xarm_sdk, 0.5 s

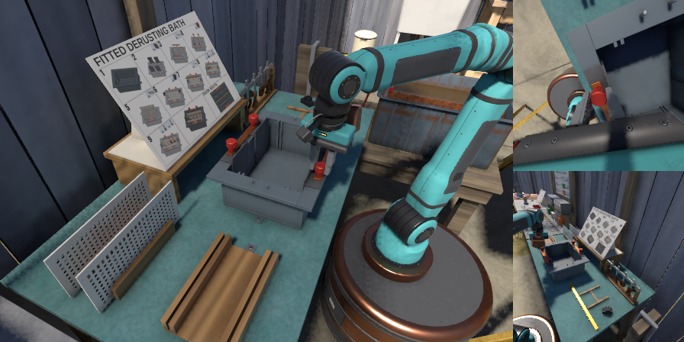R 317 353 155, 0 0 -100, 100 -2 0, 27. Base. Camera 147 934 639, 39 -65 -65, -86 -52 0
arm.set_servo_cartesian([316.9, 352.7, 155.1, 179.9, 0.2, 89.1])
arm.set_gripper_position(208)
base.move(0.0, 0.0, 0.0)

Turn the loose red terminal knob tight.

arm.set_servo_cartesian([315.9, 351.5, 155.9, 180.0, 0.2, 88.0])
arm.set_gripper_position(291)
base.move(-0.1, -0.1, 0.0)
